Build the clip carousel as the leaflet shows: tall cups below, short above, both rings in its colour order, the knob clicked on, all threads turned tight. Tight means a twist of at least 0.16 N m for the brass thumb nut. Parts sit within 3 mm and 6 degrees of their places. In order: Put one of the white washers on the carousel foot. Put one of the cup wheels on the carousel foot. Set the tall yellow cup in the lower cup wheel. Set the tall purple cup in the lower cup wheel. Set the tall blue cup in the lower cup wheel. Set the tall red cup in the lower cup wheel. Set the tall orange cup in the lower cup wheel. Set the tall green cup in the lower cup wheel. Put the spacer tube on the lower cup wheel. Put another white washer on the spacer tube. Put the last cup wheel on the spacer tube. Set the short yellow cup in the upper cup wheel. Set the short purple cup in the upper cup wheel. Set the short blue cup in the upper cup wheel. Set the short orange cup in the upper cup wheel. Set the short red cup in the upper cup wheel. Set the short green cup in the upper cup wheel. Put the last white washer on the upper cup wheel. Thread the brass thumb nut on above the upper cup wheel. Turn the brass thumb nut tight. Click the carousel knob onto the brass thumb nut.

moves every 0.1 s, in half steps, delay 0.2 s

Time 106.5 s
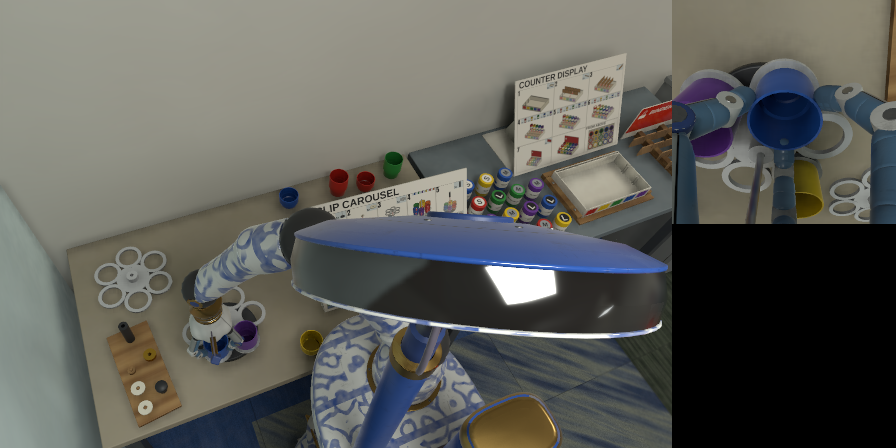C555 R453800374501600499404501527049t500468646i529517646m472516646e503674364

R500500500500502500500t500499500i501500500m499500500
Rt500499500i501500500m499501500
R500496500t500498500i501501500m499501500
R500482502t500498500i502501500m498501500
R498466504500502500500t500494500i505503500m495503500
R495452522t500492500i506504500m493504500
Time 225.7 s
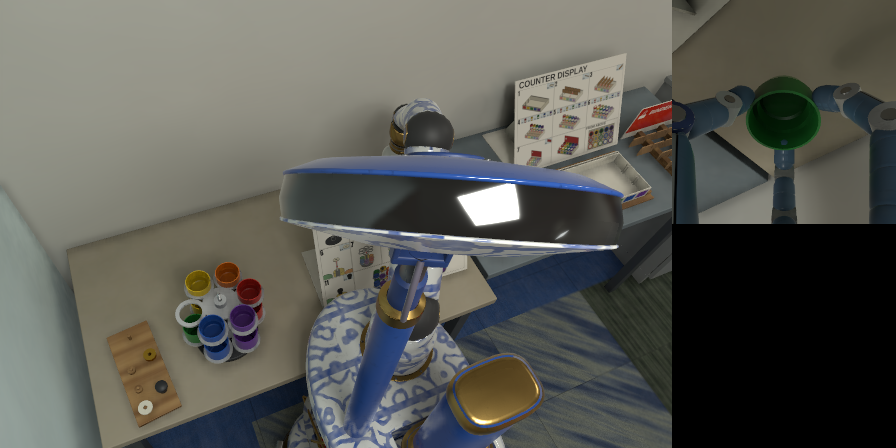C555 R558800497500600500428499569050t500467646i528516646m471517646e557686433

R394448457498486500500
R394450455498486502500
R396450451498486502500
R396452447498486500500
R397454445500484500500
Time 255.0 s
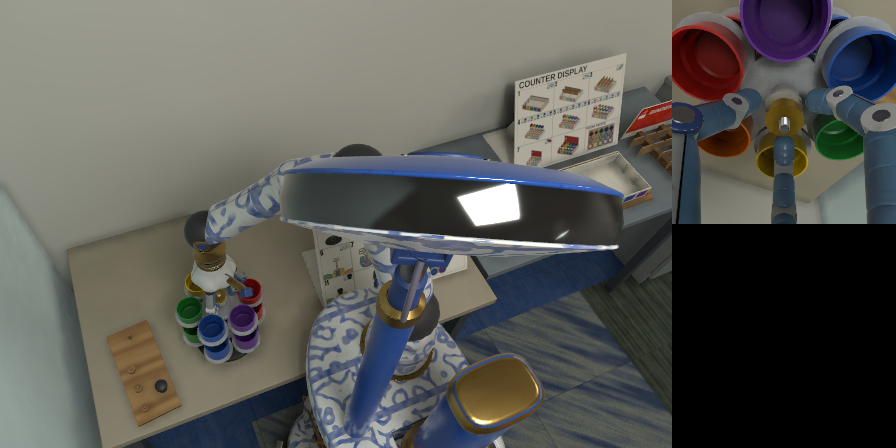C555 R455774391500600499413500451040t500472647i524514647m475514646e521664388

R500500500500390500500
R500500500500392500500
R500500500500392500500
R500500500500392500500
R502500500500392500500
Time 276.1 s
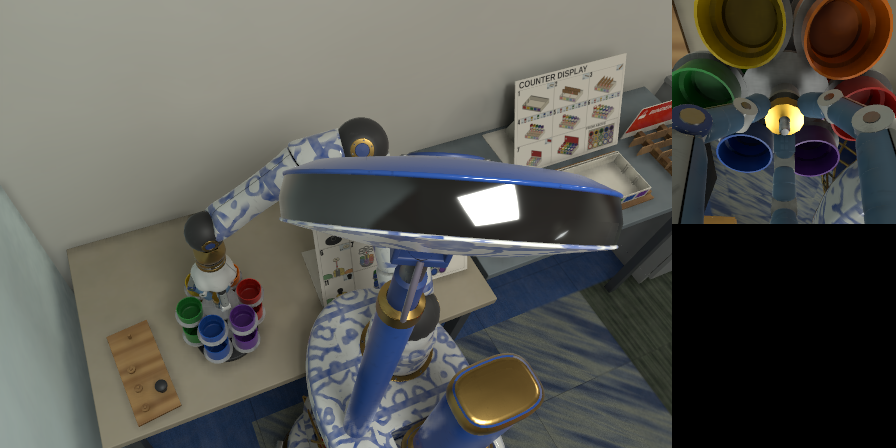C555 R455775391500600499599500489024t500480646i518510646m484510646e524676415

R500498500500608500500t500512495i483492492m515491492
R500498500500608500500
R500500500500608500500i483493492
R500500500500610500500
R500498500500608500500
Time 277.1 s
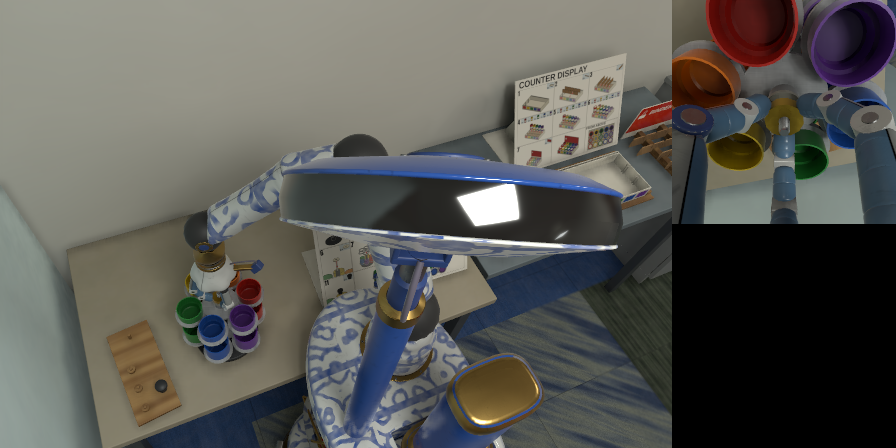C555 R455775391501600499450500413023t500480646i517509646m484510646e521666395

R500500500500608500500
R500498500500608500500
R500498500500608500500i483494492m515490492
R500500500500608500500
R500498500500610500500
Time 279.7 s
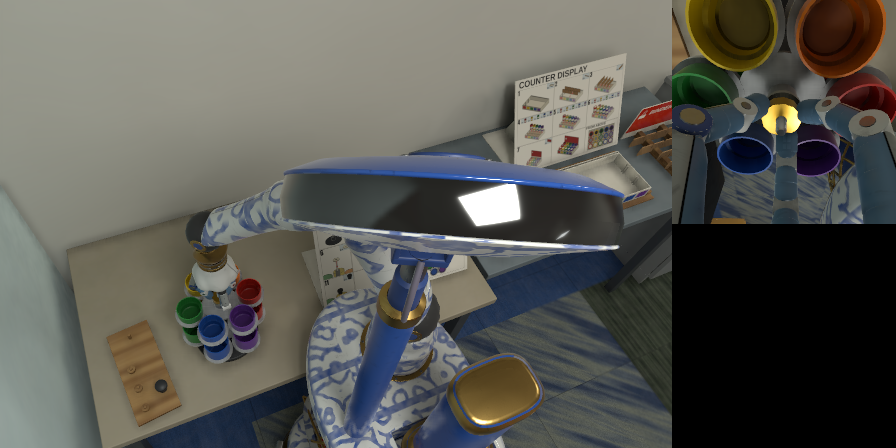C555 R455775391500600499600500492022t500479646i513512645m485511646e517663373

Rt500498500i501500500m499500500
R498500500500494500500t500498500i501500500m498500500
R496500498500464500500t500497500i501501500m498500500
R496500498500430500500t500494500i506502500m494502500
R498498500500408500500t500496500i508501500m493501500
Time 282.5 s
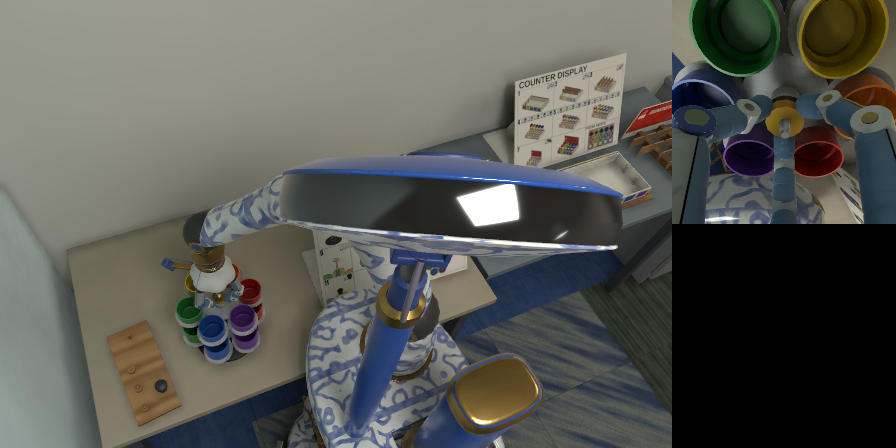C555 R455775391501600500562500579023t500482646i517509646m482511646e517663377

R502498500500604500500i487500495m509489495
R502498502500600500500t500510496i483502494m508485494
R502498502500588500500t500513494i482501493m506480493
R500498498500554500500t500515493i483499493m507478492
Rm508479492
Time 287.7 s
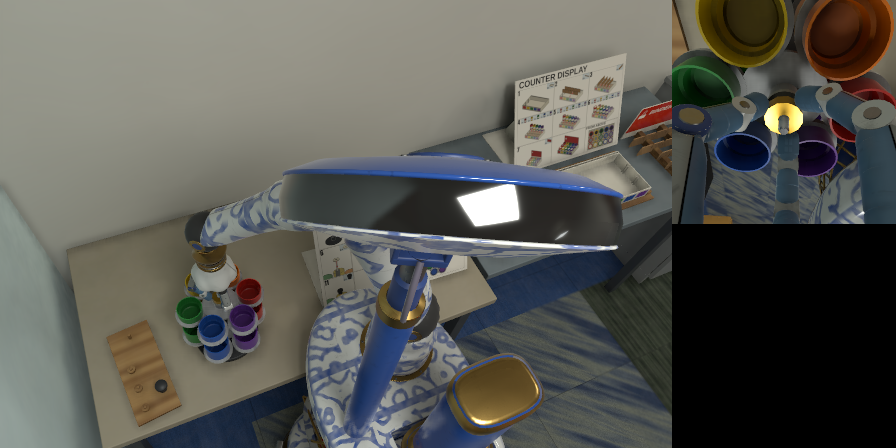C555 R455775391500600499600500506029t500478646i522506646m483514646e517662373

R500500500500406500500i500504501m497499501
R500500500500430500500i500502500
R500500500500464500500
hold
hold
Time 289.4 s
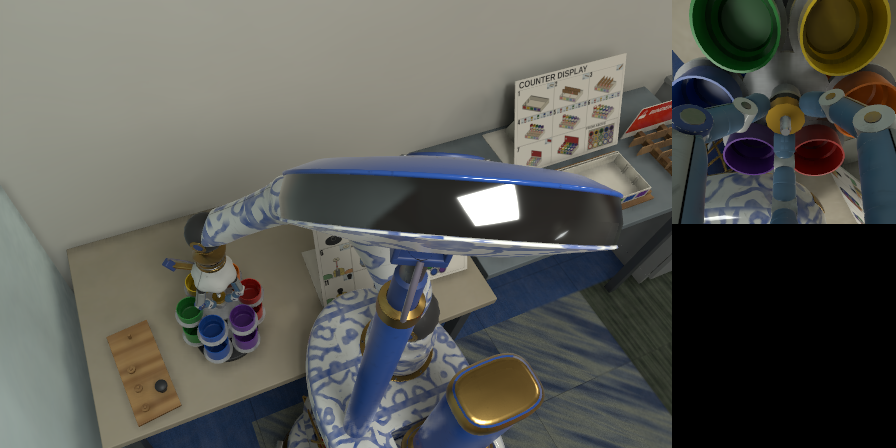C555 R455775391501600499559500581025t500480646i519510646m484510646e518663377

R500498502500568502500t500511495i483492492
R500498502500592500500i482494492m515489491
R500498500500604500500i481497492
R498498500500600500500i481498492m511484492
R498498502500588500500i481499492m508481492
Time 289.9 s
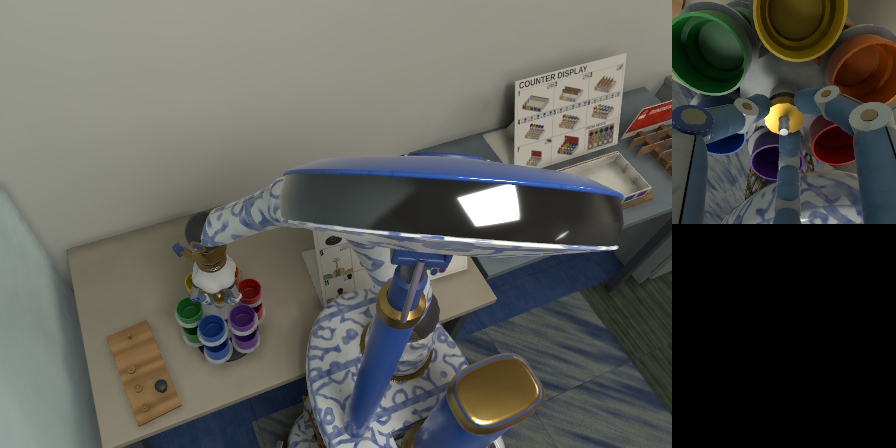C555 R455775391501600499591500540023t500480646i519506646m488514646e517663375

R500498498500554500500t500512494i483501493m506477491
Ri485503494m505475491
Ri484505495
hold
Rt500509496i489501496m508484493
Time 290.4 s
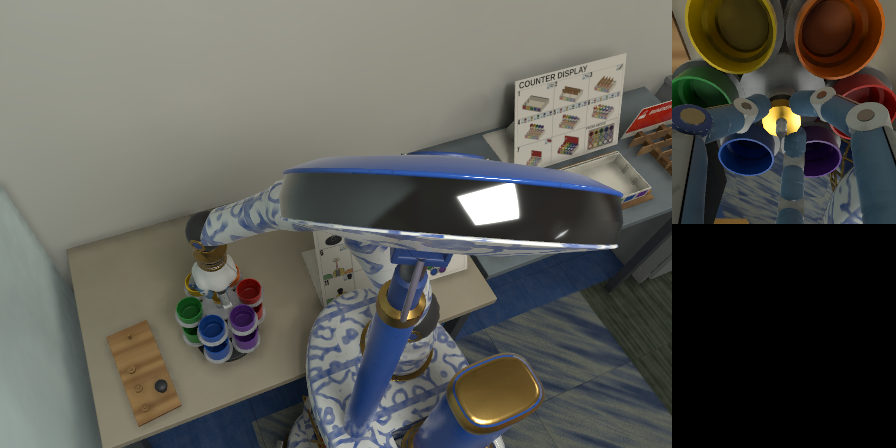C555 R455775391500600499600500490022t500480646i517504645m490517645e517663373

R500498498500502500500t500503499i495501499m506498498
Rt500499500i500500499m503502499
Rt500498500m502503499
R500500498500496500500t500498500i500501499m501503499
R498498498500466500500t500497500i500502500m500503500
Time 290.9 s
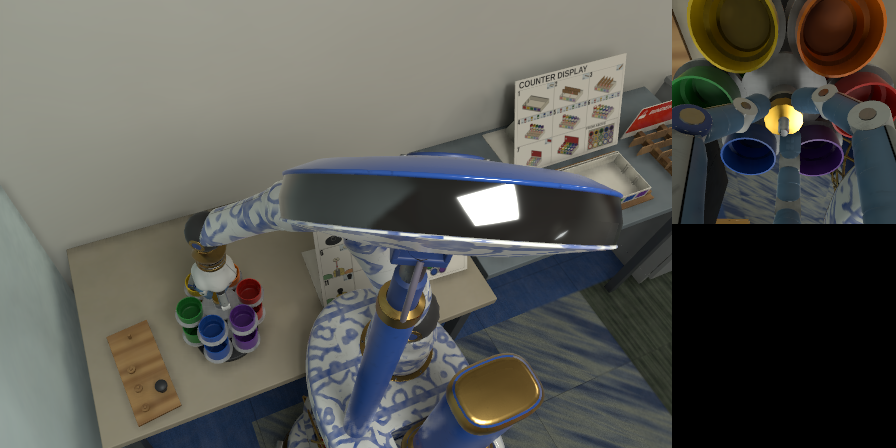C555 R455775391500600499599500489025t500479646i520504645m486515646e517663372

R498498496500430500500t500494500i503505500m494504500
R498498498500406500500i504507501m492500501
R500498500500396500500i504508501m492497501
R500500500500400500500t500499501i502505501
R502500500500414500500i500502500m497497500
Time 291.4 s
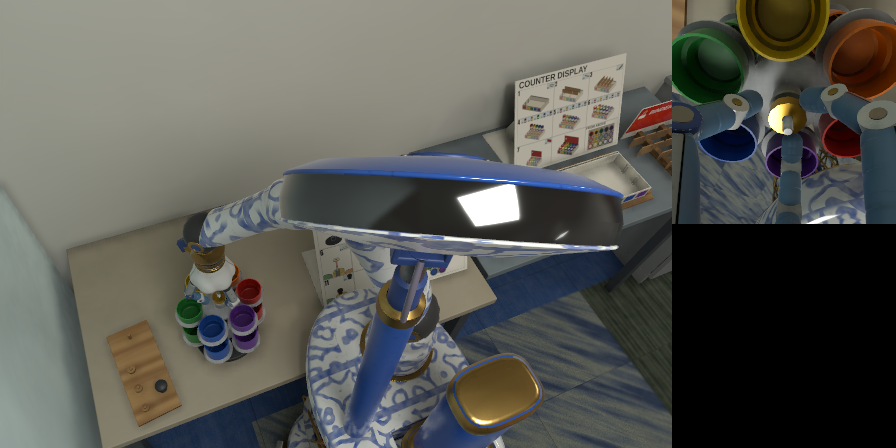C555 R455775390500600500591500541037t500473646i524510646m480518646e517663374

R500500500500448500500
R500500500500480500500
R500500500m499500500
Ri500501500m499500500
Rt500503500i498500500m502498500
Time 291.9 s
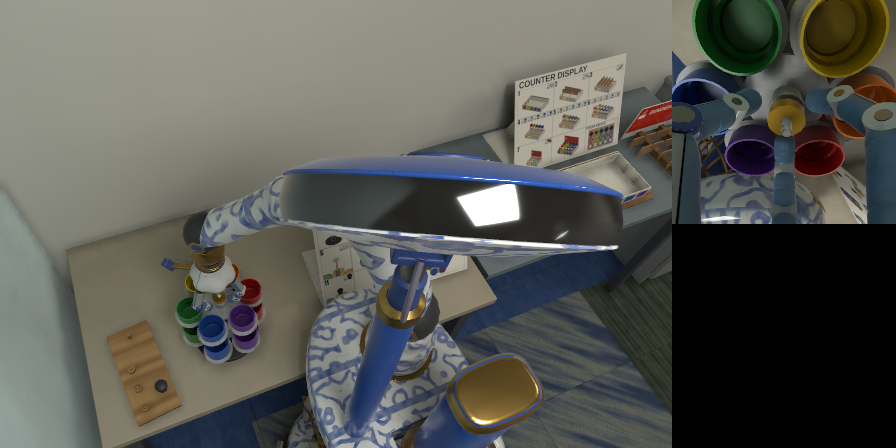C555 R455775390501600500559500581039t500472647i524513646m477514647e518663376

Rt500506500i496498500m504497500
hold
Rt500506500i496498500m504497500
Rt500506500i496498500m504498500
Rt500506500i496498500m505498500
Rt500501500m501500500
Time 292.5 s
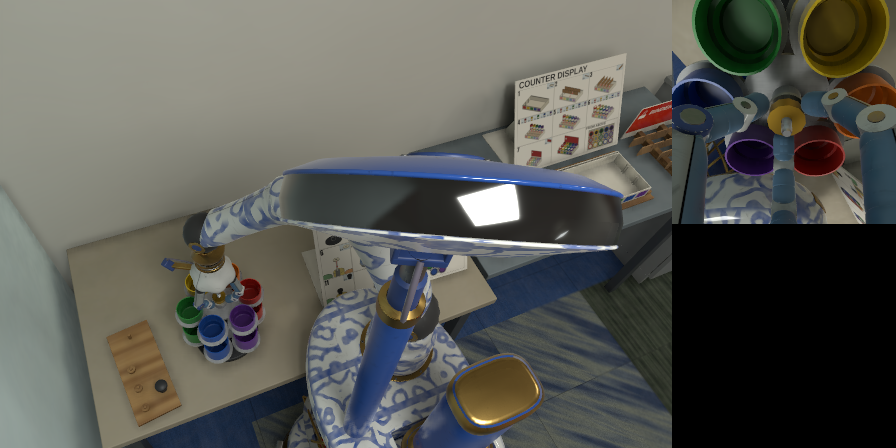C555 R455775390501600500560500580028t500480647i520512646m480511647e518663376

Rt500505498i495497498m506496497
Rt500510495i489493494m513492493
Rt500514493i484491491m518490490
R500500500500506500500m517490491
R502500502500534500500
R504500504500568500500t500512494e502498500
R504500504500594500500i484494492
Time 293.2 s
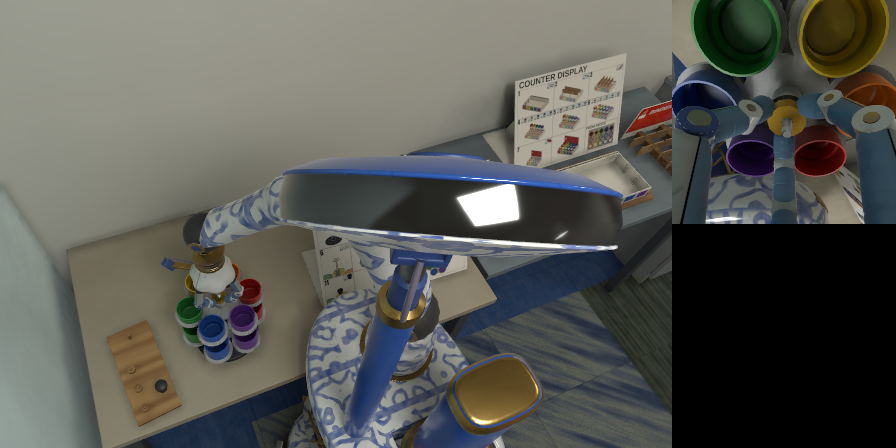C555 R455775390501600500563500578023t500483646i518510646m482511646e517663376

R502500504500604500500i482498493m513487492
R502500502500602500500i480503493m511484492
R502498502500588500500i479505493m508480492
R504498502500556500500i479506493m507478492
hold
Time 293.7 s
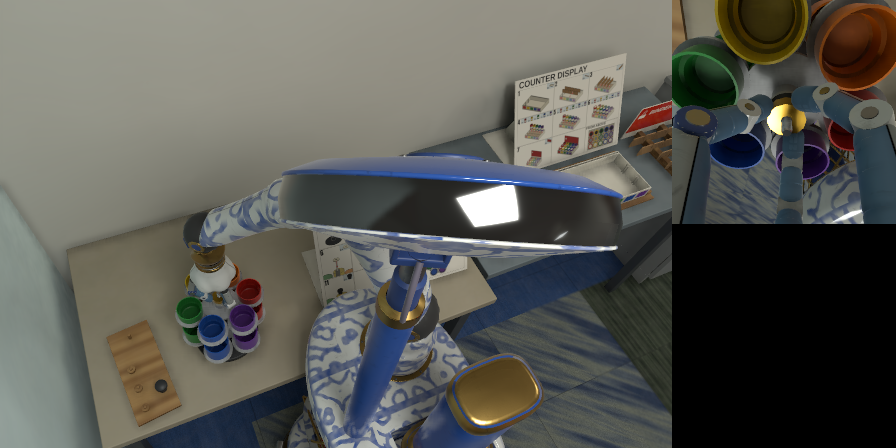C555 R455775391500600499600500506023t500482647i520505645m486515646e517663374

hold
hold
R502500498500502500500t500507497i492499497m506493496
Rt500499500i500499500m501500500
Ri501501500m499500500
R502500500500496500500t500499500i501502500m498500500
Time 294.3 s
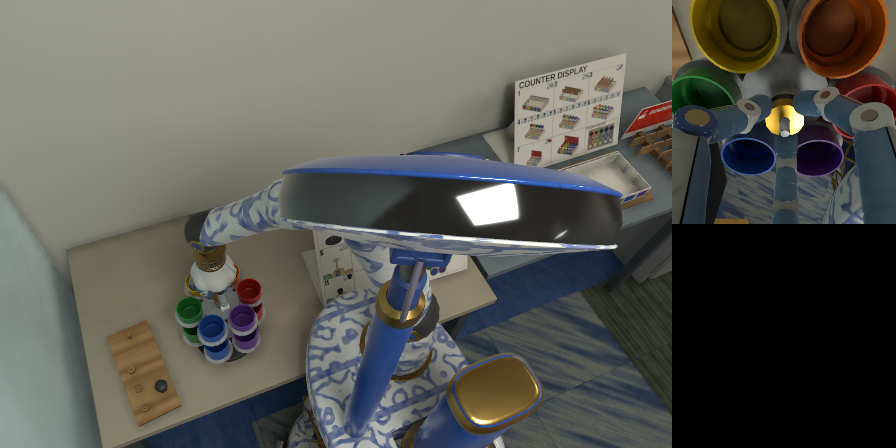C555 R455775391500600499600500490023t500481647i519505645m484512646e517663373

R502500500500466500500t500499500i501503500m498501500
R502500498500432500500t500498500i501502500m498501500
R502500498500408500500t500492499i505505500m495502500
R500500500500396500500t500492499i504505501m494501500
R500498500500400500500t500495499i502505501
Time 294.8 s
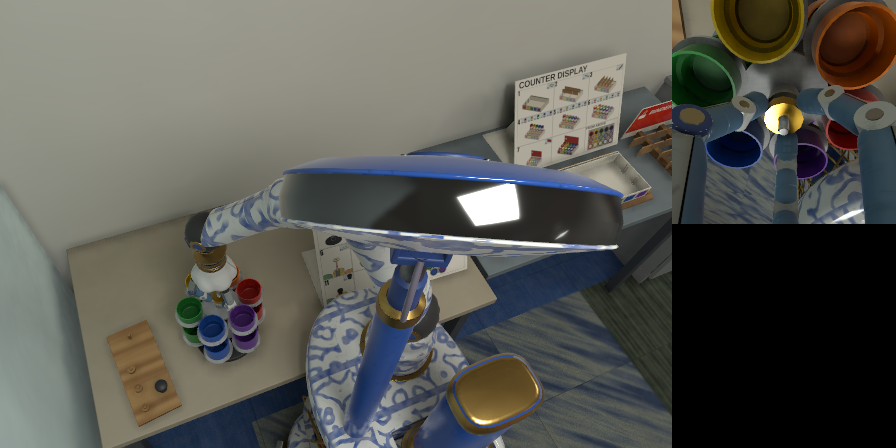C555 R455775390500600499597500523030t500477647i521508645m482514646e517662374

R500500500500414500500t500499500
R500500500500448500500t500501500
R500500502500480500500
hold
hold
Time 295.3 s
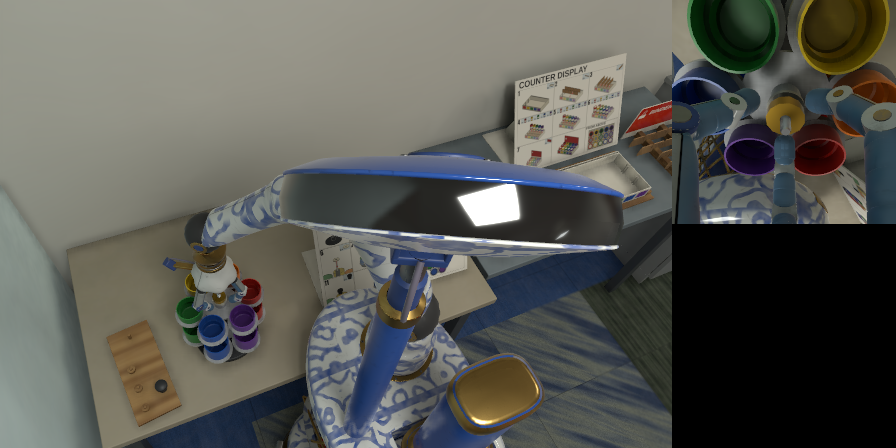C555 R455775390501600500560500580040t500471646i524513646m476515646e518662377

Rt500502500i498499500m502498500
Rt500504500i496498500m504497500
Rt500504500
Rt500504500i496498500m504498500
Rt500504500i496498500m504498500
Rt500504500i496498500m504498500
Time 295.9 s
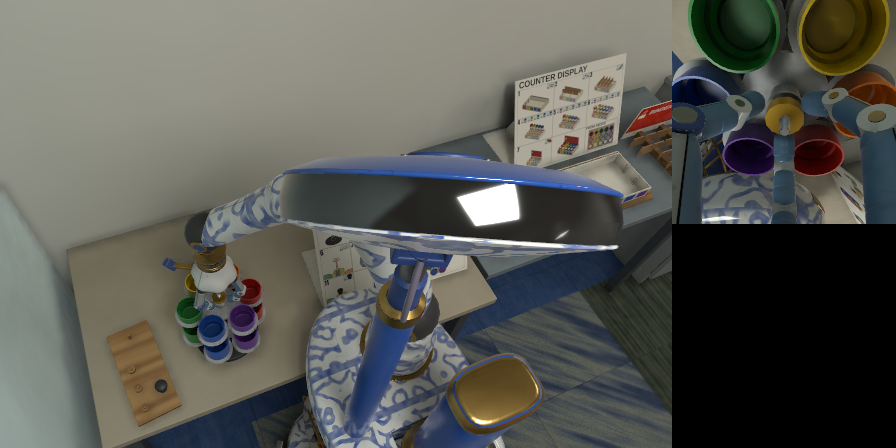C555 R455775391500600500559500581032t500475646i521512646m480512646e518662378

Rt500504500i499500500m504497500
Rt500499500m501499500
Rt500504498i493496497m506497497
Rt500508496i488493494m510494494
R500500500500506500500t500509496i487493494m511494494
R500498500500534500500
R500498500500568500500t500508497m510494495
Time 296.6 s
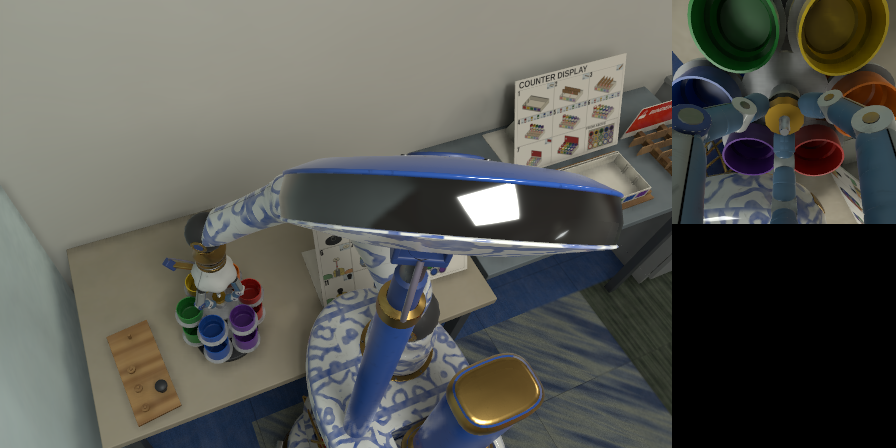C555 R455775391501600500559500580024t500479646i518510646m484510646e518662378

R500498500500592500500
R500498498500600500500i486498495m508491495
R500498498500598500500t500508497i483500494m508487494
R500498500500584500500t500510496i482499493m508483493
R500500500500552500500t500513494i482498492m507480492
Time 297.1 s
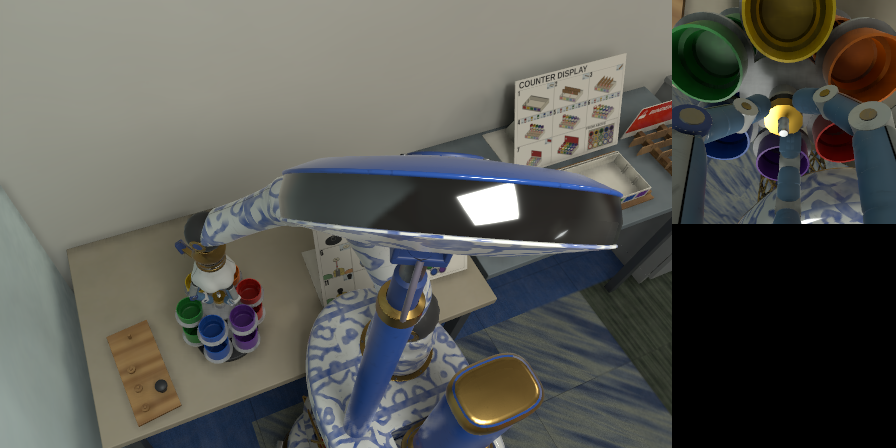C555 R455775391501600499595500532024t500480646i519506646m487515646e517663375

R498498496i484499493m506478492
R498498494500504500500i485501494m505476492
Ri484502494
hold
Ri484504494
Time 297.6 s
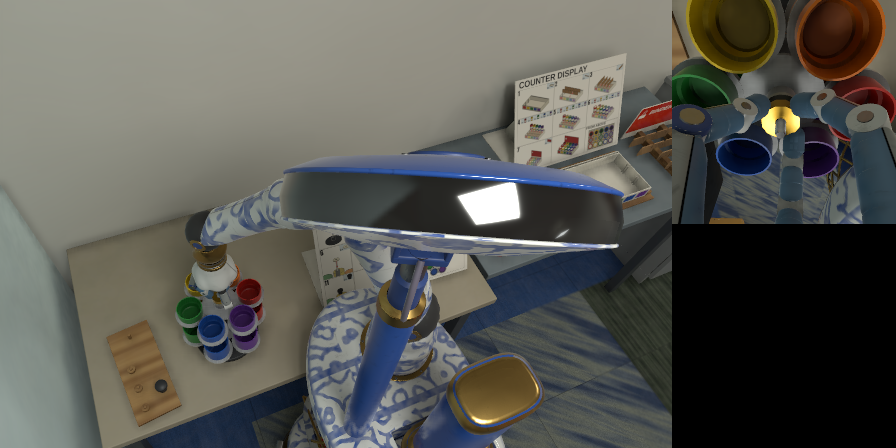C555 R455775391501600499600499492022t500480646i516505645m489516645e517663373

Rt500512495i487500495m507480492
Rt500505498i494500498m504493497
Rt500499500i501500500m499500500
R498498496500502500500
Rt500498500i500501500m497499500
R498498496500476500500t500498500i500501499m497499500
R496498494500440500500t500496500i501502499m496501500
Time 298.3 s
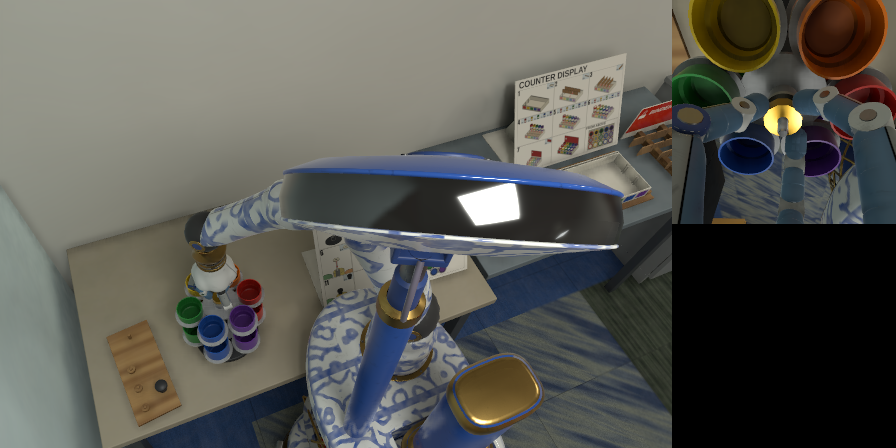C555 R455775391501600499600499491026t500478646i519506646m488518645e517663373

R496498496500412500500t500495501i504506500m492500501
R498500498500396500500i504507500m492498501
R500500500500398500500t500498500i504507500m493497501
R502500500498406500500t500499500i502503501
R502500500498436500500i500500501m498498500
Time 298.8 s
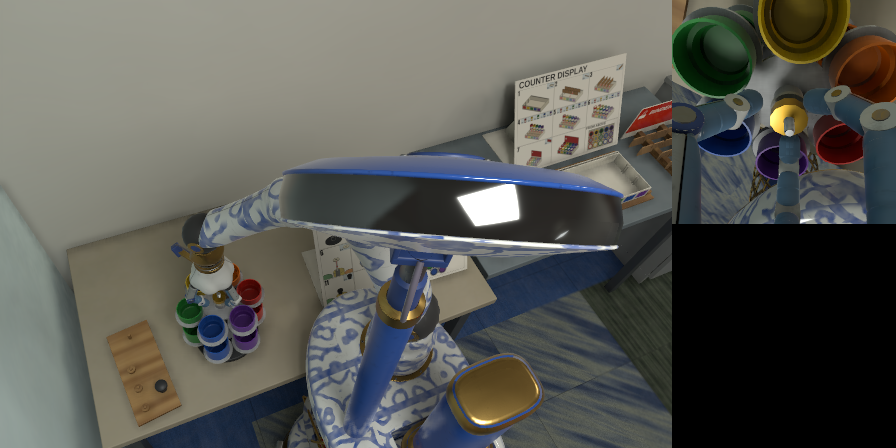C555 R454775390501600500584500555038t500473647i524513646m479517646e517663375

R500500500500472500500
Ri499499500m499499500
hold
Rt500501500i499499500m501499500
Rt500505500i495497500m504498500
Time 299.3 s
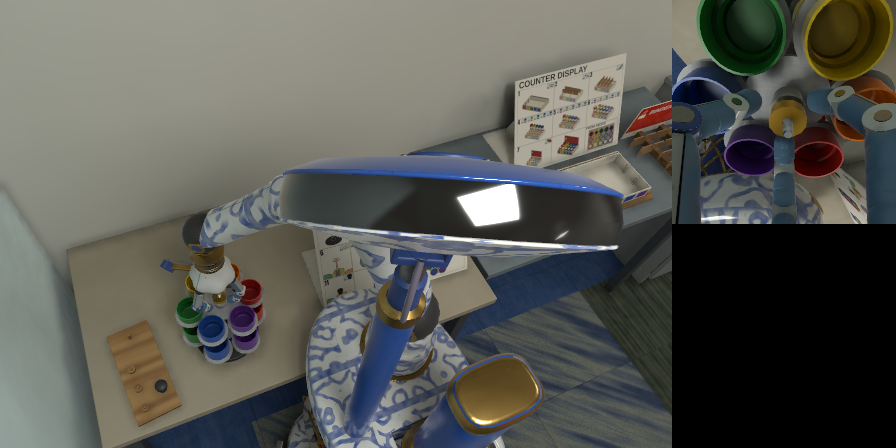C555 R454775390501600500558500581040t500472647i525514647m476514646e518663377

hold
Rt500505500i495497500m504498500
Rt500505500i495497500m504497500
Rt500505500i495497500m504497500
Rt500505500i499499500m499500500
Rt500505500m499500499
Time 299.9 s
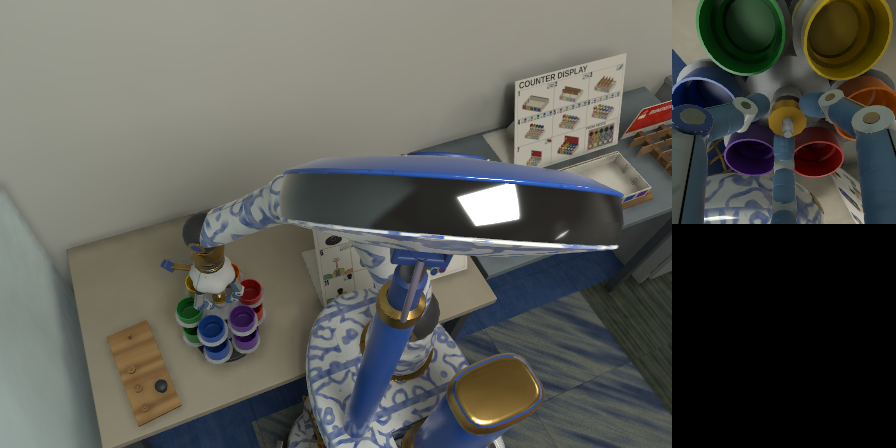C555 R455775390501600500558500581027t500480647i519511647m480511647e518663377

Rt500504498i492496497m507496497
Rt500507496i486492493m514492494
Rt500508496i485492493m515492494
R502500502500524500500t500508496
R504500504500560500500m513494494
R506500504500588500500
R504500502500602500500i484498493m511492494
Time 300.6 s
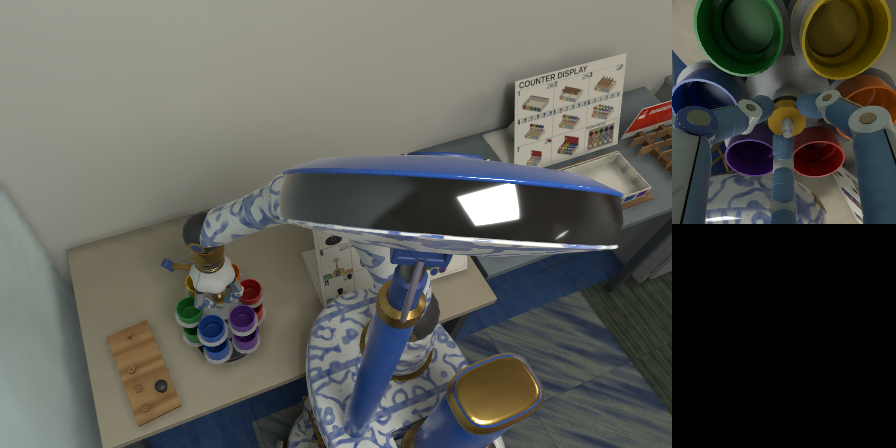C555 R455775390501600499563500578023t500483646i518509647m482510646e518663377

R504500502500602500500t500510495i481501493m511488494
R504500502500594500500t500512494i478504492m510483493
R504498500500564500500t500513493i477508492m509478492
R504498498500530500500i479512494m508475492
Rm507474491
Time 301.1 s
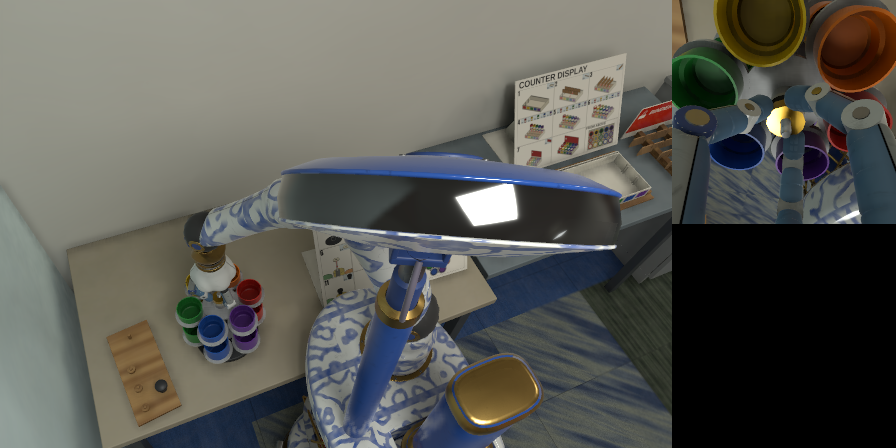C555 R455775391500600499600500505023t500482646i518498645m487518646e517663374

Ri481506493
Rt500513494i483501493m512485491
Rt500506498i493500498m506493497
R502500496500502500500t500499500i500499500m501502500
Rt500499500i501500500m500502500
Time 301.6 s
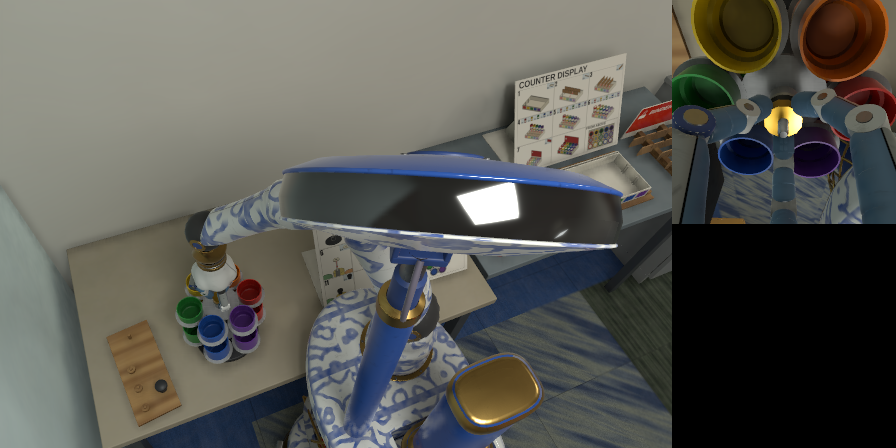C555 R455775391500600499600500492022t500481646i517505646m482510646e517662373

Rt500499500i500501500m499502500
R500500496500476500500t500499500i500502500m498502500
R500500494500440500500t500497499i501503499m497502500
R500500496500412500500t500492499i505508499m495502500
R500500500500398500500t500493500i505508499m496501500
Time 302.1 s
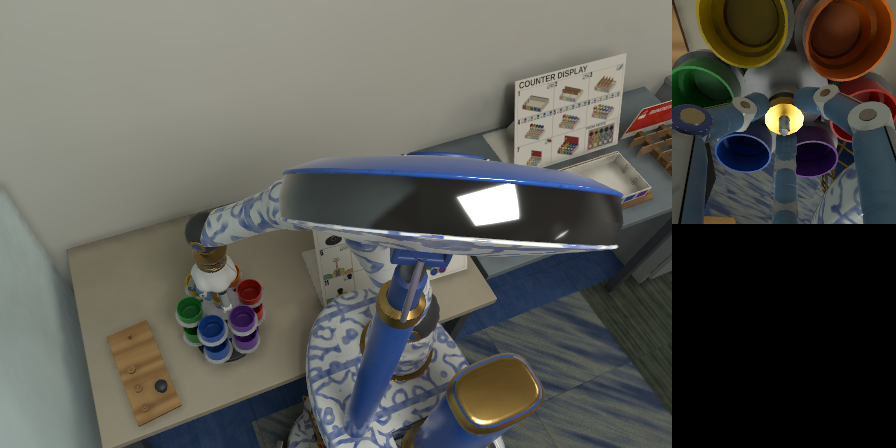C555 R455775390500600499600500503029t500478647i521506647m481513647e517662373

R500500500500398500500t500497501i504508500m497500500
R500500500500406500500i501503501
R500500500500436500500i499500500
R500500500500472500500i499498500
hold
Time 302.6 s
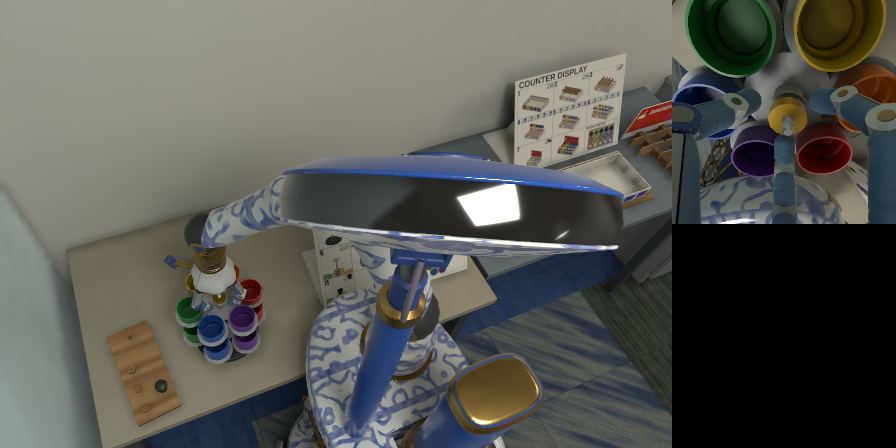C555 R455775390500600500563500578041t500472647i526516647m476514647e518662377

hold
Rt500505500i497498500m503497500
Rt500506500i496498500m504497500
Rt500506500i496498500m504497500
Rt500506500i496498500m505497500
Rt500506500i496498500m505497500
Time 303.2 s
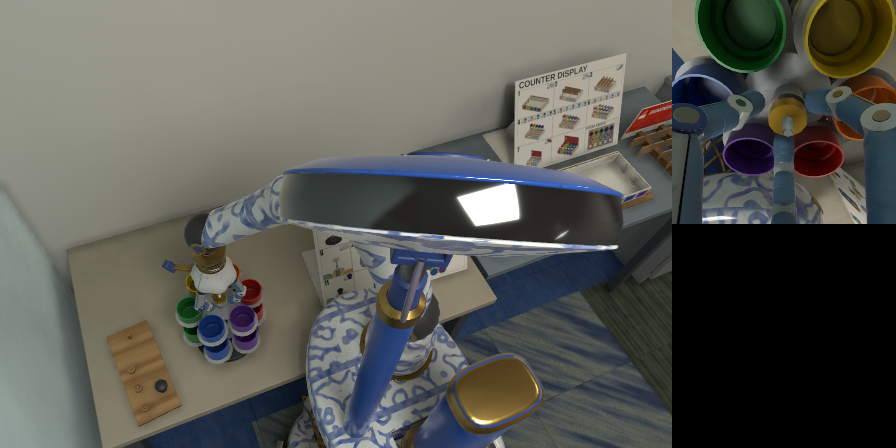C555 R455775390500600500558500582034t500476647i523513646m478512647e518662377

Rt500506500i496498500m505497500
Rt500502499i498499499m502499499
Rt500507496i492495496m508495495
Rt500512494i486492493m514492492
Rt500514493i483490491m517491491
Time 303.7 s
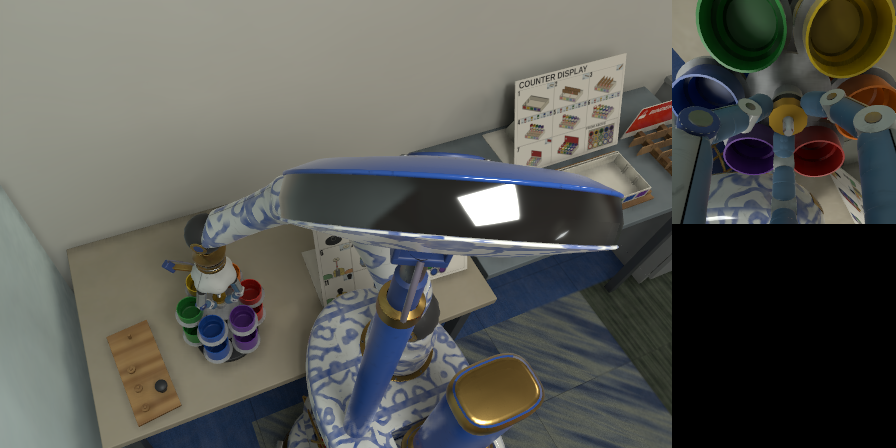C555 R455775390500600500558500582025t500481647i520512647m482510647e518662377

R500498502500512500500
R500498504500542500500
R500498506500574500500m515491492
R500498506500596500500i482493492m514489492
R502498504500604500500i482497493
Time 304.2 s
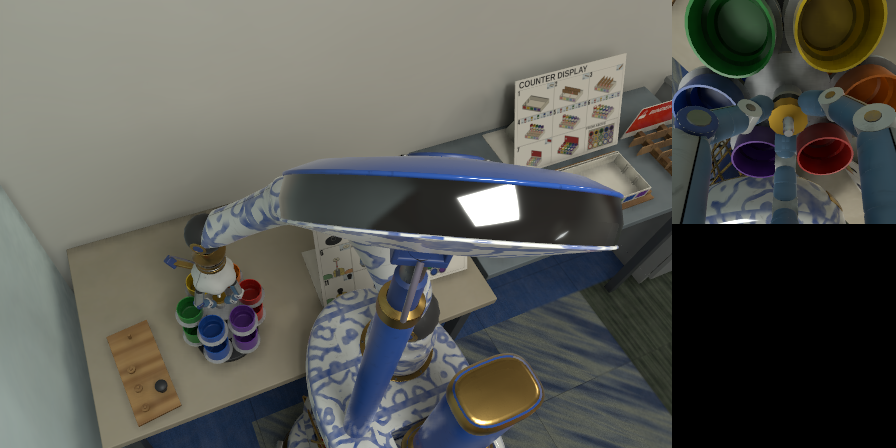C555 R455775390501600499573500568023t500482646i520508646m485511646e518662377

R502498502500600500500i481502493m512484491
R502496502500584500500i480506493m509480491
R504496502500550500500i479510493m506475491
Ri483505494m506474491
hold
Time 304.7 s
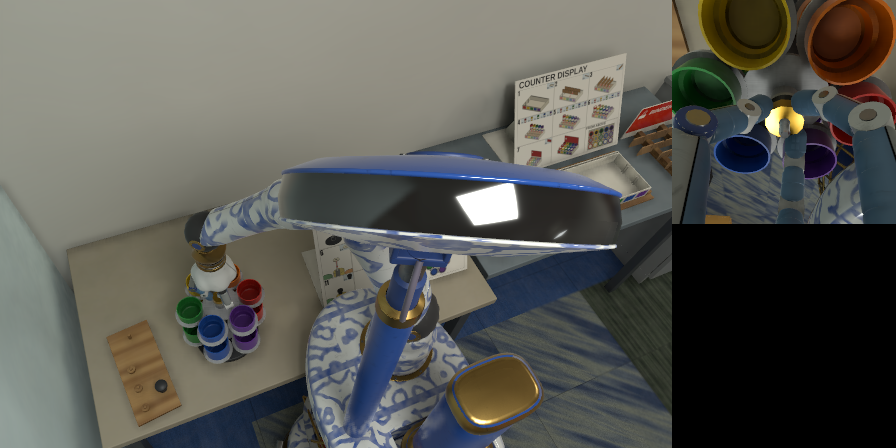C555 R455775391500600499600500495022t500482647i517506645m489518646e517663373

Ri485504495
Rt500510496i491499497m510490495
Rt500502499i497500499m504499499
R502498498500504500500t500499500i500501500m501503500
Rt500499500i500501500
R502500498500490500500t500498500i500502500m499502500
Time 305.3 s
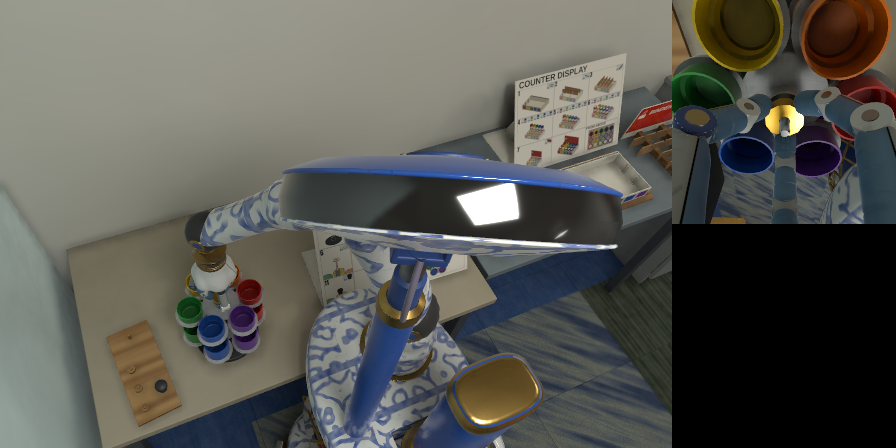C555 R455775391500600499600500492024t500480647i519507645m483512647e517662373

R502500498500454500500t500498499i501502499m498502499
R500498498500422500500t500492499i505505500m494503500
R500498498500408500500t500492499i506507500m494501500
R500498500500416500500t500495500i505506501m495500500
R500500500500450500500t500499500i501502501
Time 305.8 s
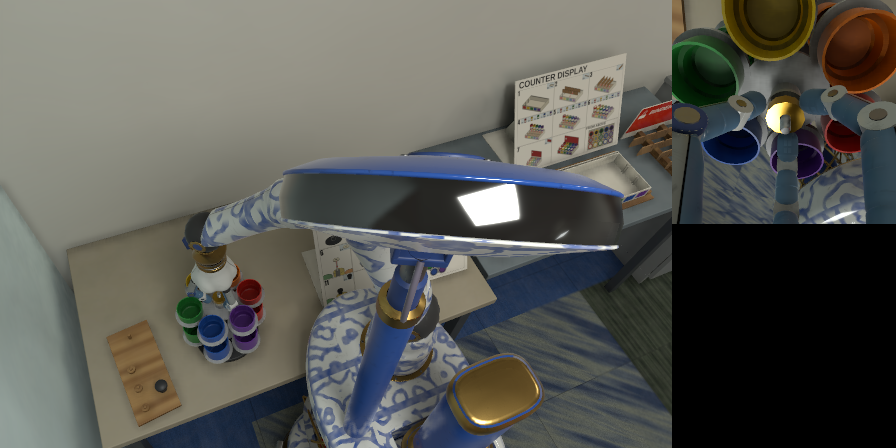C555 R455775390500600499596500529035t500474646i523510645m480515647e517662374

Rt500501500i499500501
Rm499499500
hold
Rt500503500i497499500m503498500
Rt500504500i496498500m504498500
Rt500504500i496498500m504498500
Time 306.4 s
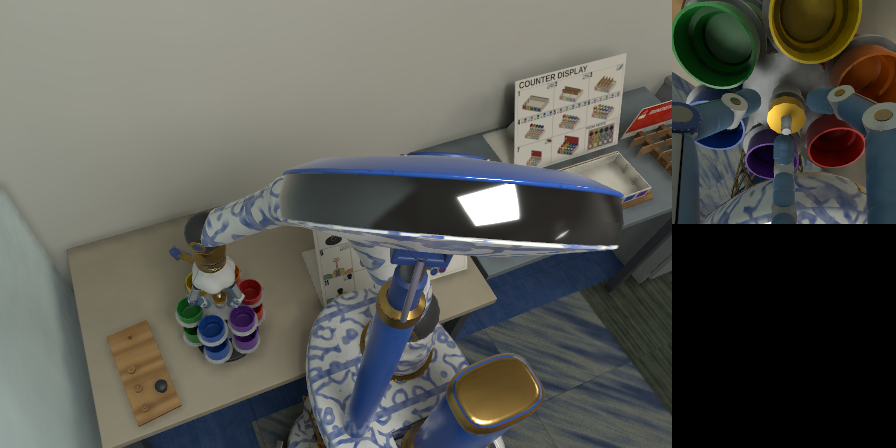C555 R455775390500600499582500557040t500472646i525514647m476514646e518662376

Rt500504500i496498500m504498500
Rt500504500i496498500m504498500
Rt500504500i495497500m504498500
Rt500504500i500500499m504497500
Rt500504500i500500499m499500500
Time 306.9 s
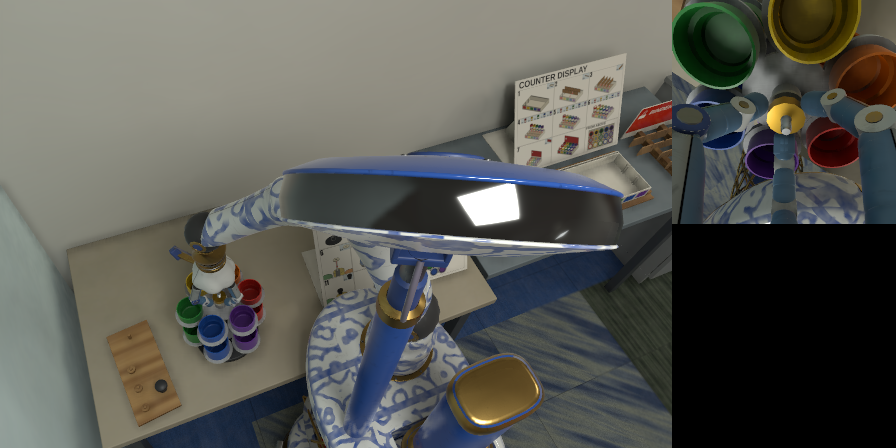C555 R455775390500600499583500556028t500478646i520512647m482511647e518662376

Rt500501499i495497498m503498498
Rt500509495i483490492m514492492
Rt500517491i474485485m524486485
Rt500521489i471483482m528484482
R500498500500510500500
R500498500500542500500
R500498502500572500500i473484482m525484483
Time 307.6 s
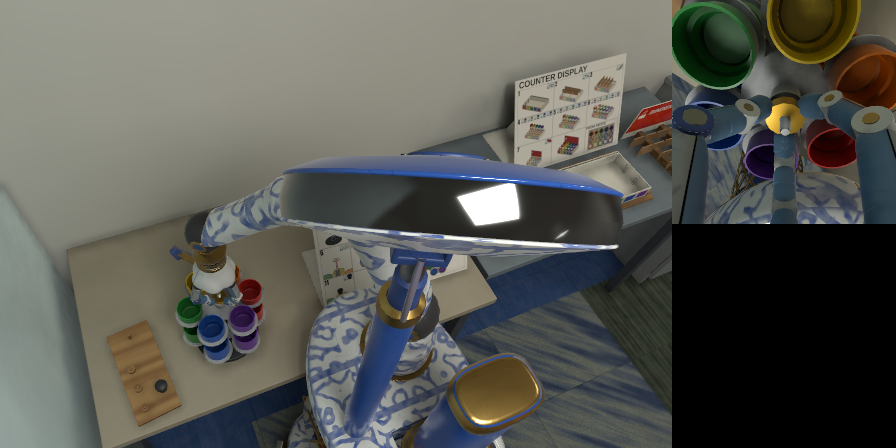C555 R455775390500600499583500556022t500482646i517511646m484510646e518662376

R500498502500584500500
R498498502500576500500i469489482m521480483
R500498504500544500500i467493482m519478484
R502498506500516500500
Ri465496482m518478485
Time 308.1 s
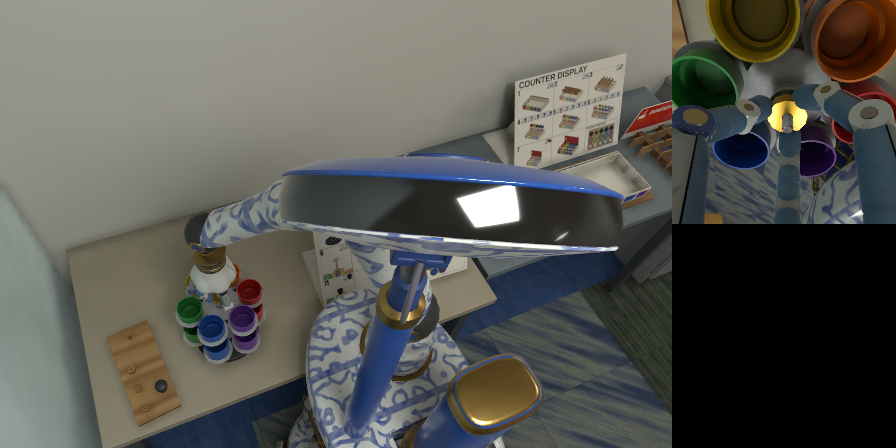C555 R455775390500600499600500500022t500482646i522503646m489513645e517662373

Ri467498483m520477484
R502500500500504500500t500519490i470500485m519477484
R502500500500516500500t500518491i471501486m518477485
R502498500502526500500t501517491i472502486m517477485
R502500500502532500500i472504487m516477486e495502482
